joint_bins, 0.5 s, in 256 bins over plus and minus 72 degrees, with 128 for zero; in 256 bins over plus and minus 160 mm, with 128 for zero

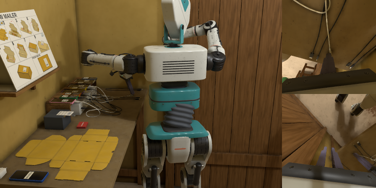R joints 121 12 -118 87 115 -65 39, 512 -20 153, 17 8 -98, -44 90 0, 20. L joints 93 54 -104 100 99 -59 -28, 497 203 30, 12 -33 -94, 94 34 0, 0. Torso joints 359. Base. Camera -1630 354 703, 95 -9 -31, -10 -99 -2

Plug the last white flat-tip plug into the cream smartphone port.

128 128 128 128 128 128 128 39 126 126 129 123 129 128 124 0 128 128 128 128
